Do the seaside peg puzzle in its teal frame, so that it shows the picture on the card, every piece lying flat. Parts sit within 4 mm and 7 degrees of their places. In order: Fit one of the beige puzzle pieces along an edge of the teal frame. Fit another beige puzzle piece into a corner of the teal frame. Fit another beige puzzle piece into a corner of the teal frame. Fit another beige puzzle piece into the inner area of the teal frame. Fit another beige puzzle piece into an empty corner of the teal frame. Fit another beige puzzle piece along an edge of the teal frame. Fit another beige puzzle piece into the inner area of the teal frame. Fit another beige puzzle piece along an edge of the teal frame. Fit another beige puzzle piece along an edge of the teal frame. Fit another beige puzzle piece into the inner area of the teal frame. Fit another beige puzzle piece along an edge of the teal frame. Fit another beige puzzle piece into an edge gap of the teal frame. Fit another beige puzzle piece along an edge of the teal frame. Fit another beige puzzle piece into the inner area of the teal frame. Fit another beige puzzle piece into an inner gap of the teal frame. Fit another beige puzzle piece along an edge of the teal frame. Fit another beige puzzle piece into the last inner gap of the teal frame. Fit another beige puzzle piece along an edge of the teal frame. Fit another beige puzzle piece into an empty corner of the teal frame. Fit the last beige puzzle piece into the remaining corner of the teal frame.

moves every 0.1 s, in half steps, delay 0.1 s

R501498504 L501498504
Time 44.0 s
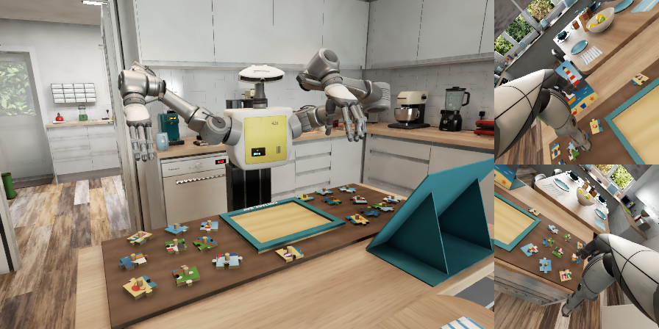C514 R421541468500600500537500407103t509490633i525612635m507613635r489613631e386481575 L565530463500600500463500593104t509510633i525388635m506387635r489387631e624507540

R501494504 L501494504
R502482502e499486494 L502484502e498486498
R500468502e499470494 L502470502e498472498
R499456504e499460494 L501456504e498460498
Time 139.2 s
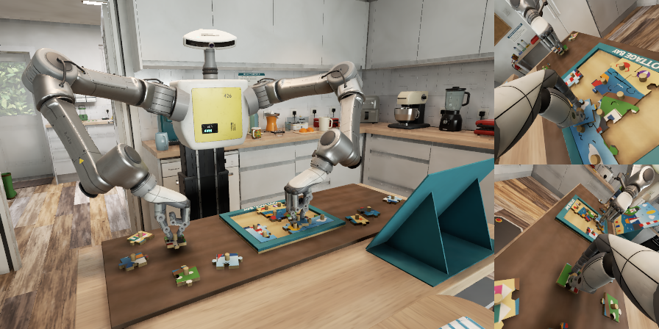C514 R448588427500600499592500539000t516538634i518561636m507547573r490545565e370484452 L534588452500600500594500534001t516462634i517437636m507453579r489456570e587490524

L501488502m500500496r500500497
L501480504m500500497r500500497
L499476504m500500497r500500497
L499482502m500500497r500499497
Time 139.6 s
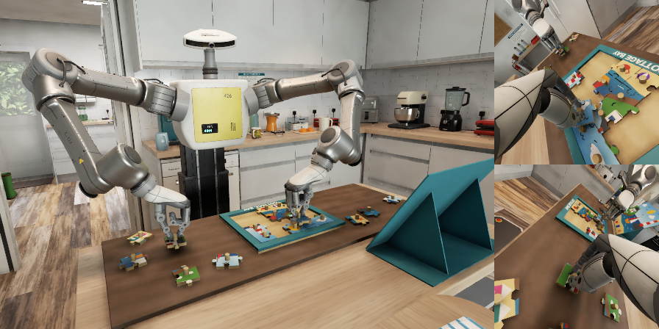C514 R448588427500600499592500539000t516538634i518561636m507547573r490545565e370484452 L534585452500600500594500534001t517462634i517438635m507452575r489456566e587488525

hold
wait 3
L501498504
hold
hold
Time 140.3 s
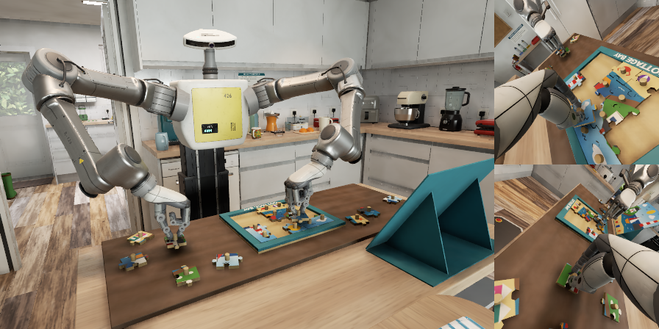C514 R448588427500600499592500539000t516538634i518561636m507547573r490545565e370484452 L534584452500600500594500534001t517462634i517438635m507452573r489455565e587487525

hold
L498486499500508500500
L493476496500518500500
L483478487500538500500
L475488479502558501500
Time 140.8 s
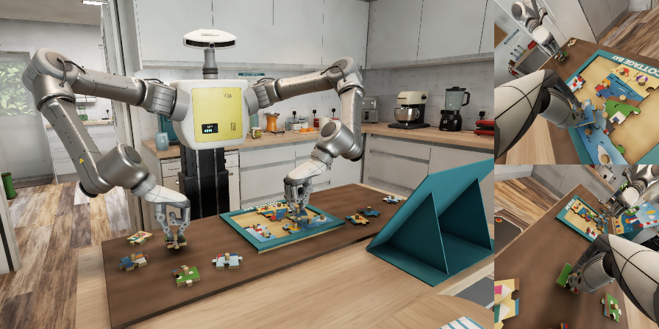C514 R448588428500600499592500539000t516538634i518561636m507547573r490545565e370484452 L533581450500600500598500520001t517462634i517438635m507452573r489455565e584487522

L470494473502568501500
L468498473499572502500
L467500475500574500500
R501496504 L469500475500574500500
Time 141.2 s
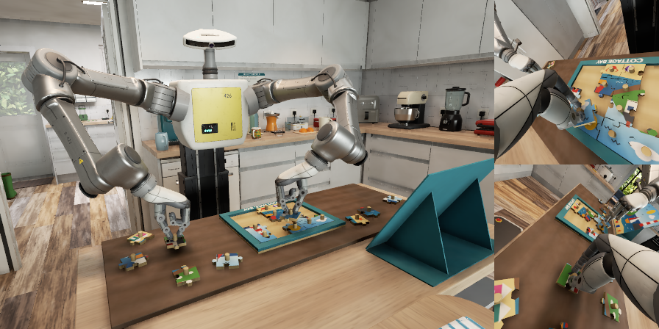C514 R448588427500600499592500539000t516538634i518561636m507547573r490545565e370484452 L526581444499600500595501468001t517462634i517438635m507452573r489455565e568496508

L469500475500572500500
L471506478500566500500
L477512484501548498500
L487518493499528498500
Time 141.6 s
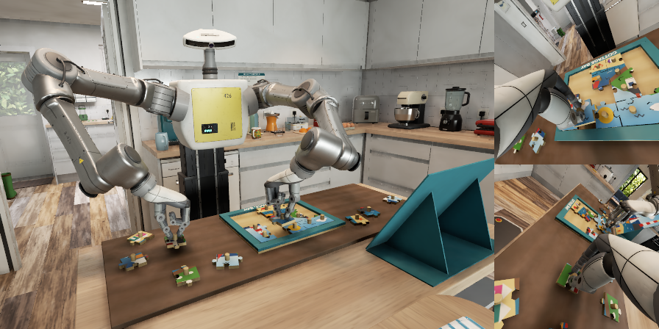C514 R448588427500600499592500539000t516538634i518561636m507547573r490545565e370484452 L520582438498600501571502430001t517462634i517438635m507452573r489455565e547508498

L495520503499512498500
L500520506
L500514506
Rt502506499i500494498 L498510506
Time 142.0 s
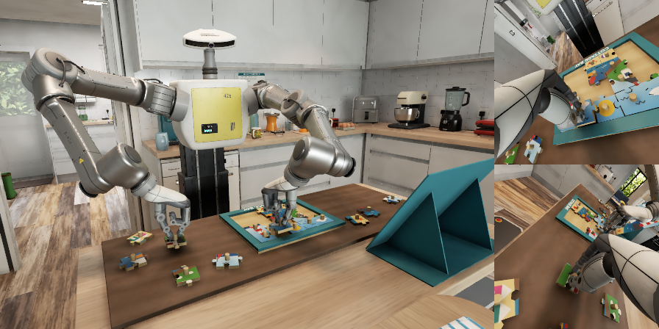C514 R448588427500600499592500539000t516538634i518561636m507547573r490545565e370484452 L519586438499600501567501426001t517462634i517438635m507452573r489455565e542514497

hold
Rt502506499
Rt503506499
Rt503506498 L502498509
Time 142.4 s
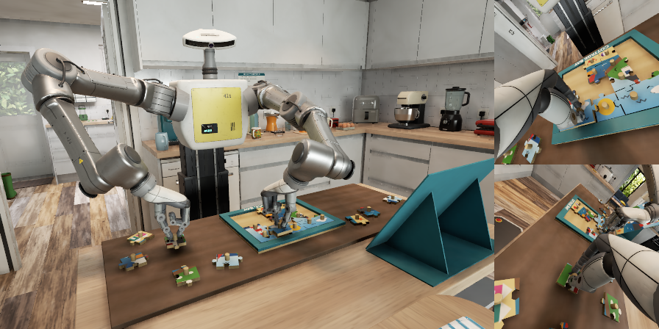C514 R448588427500600499592500539000t516538635i517561635m507547573r490545565e370484452 L519587438499600501567501426001t517462634i517438635m507452573r489455565e542515497

Rt503506498
Rt502506498
Rt502505499
Rt502505499
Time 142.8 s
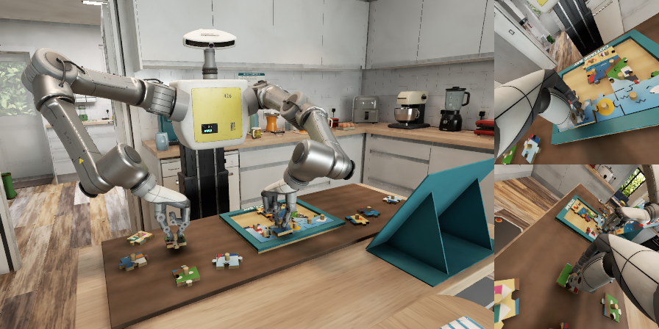C514 R448588427500600499592500539000t516538634i517561635m507547573r490545565e370484452 L519587438499600501567501426001t517462634i517438635m507452573r489455565e542515497

Rt502506499 L500496508
L499496510
L501496511
hold
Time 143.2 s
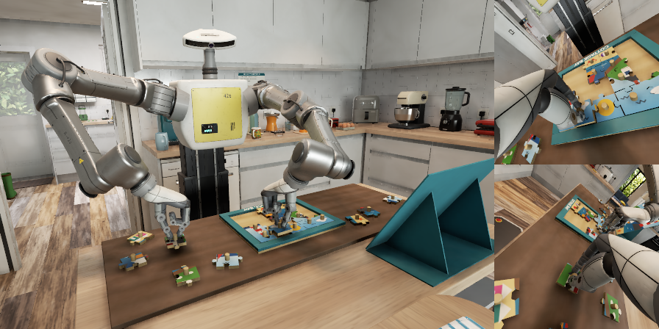C514 R448588427500600499592500539000t516538635i517561635m507547573r490545565e370484452 L519587438500600500567501426001t517462634i517438635m507452573r489455565e543513497

hold
hold
L500500506501502502500
L500502506
L500504506501502502500
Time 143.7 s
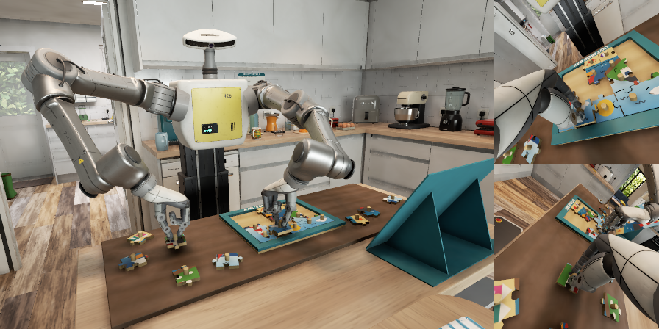C514 R448588427500600499592500539000t516538635i517561635m507547573r490545565e370484452 L519587438498600501566502425001t517462634i517438635m507452573r489455565e541516497

L500502508
L498502508
hold
L502498509
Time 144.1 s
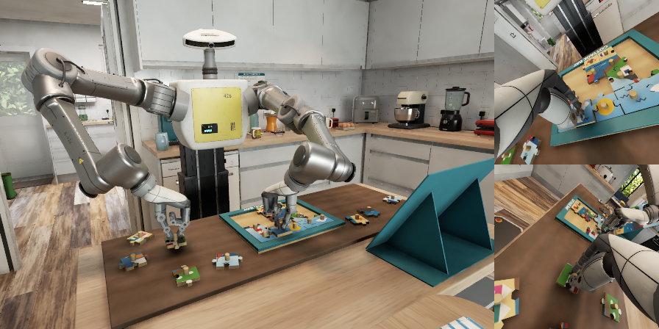C514 R448588427500600499592500539000t516538635i517561635m507547573r490545565e370484452 L519588438498600502566503425001t517462634i517438635m507452573r489455565e539519497

hold
L504498509
L501498511
hold
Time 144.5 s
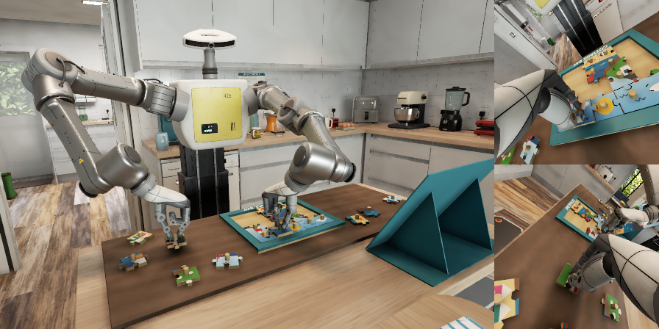C514 R448588427500600499592500539000t516538635i517561635m507547573r490545565e370484452 L519589438498600502566503425001t517462634i517438635m507452573r489455565e540519497

L499498510
L497500510
L500502508
hold
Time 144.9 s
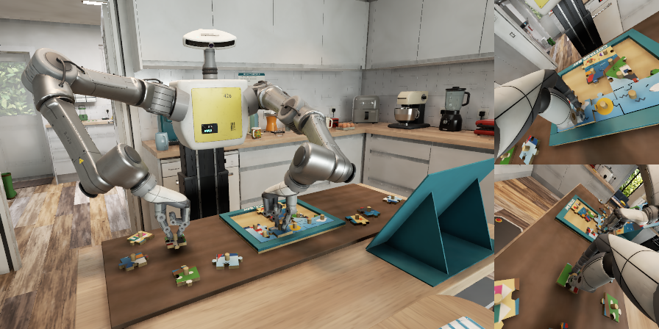C514 R448588427500600499592500539000t516538635i517561635m507547573r490545565e370484452 L519589438498600502566503425001t517462634i517438635m507452573r489455565e540519497

hold
hold
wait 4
L501502511t501497500i500502500
R501496502 L501508511500498500500t500499500i500501500
